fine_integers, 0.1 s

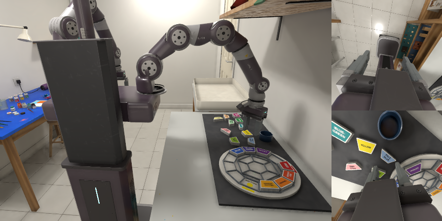R 103 -645 903, 0 1 -100, -76 -65 -1, 49. L 343 71 1023, 0 0 -100, 0 -100 0, 94. Base. Camera -718 -346 1342, 92 12 -38, 11 -99 -4
10338,-64503,90316,-28429,13117,60,4870,34279,7068,102290,-31412,3,-10,9400,0,0,0

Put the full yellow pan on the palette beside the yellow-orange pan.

13569,-64818,90302,-30546,6850,-26,4869,34271,7080,102289,-31416,2,4,9400,-3,0,-1
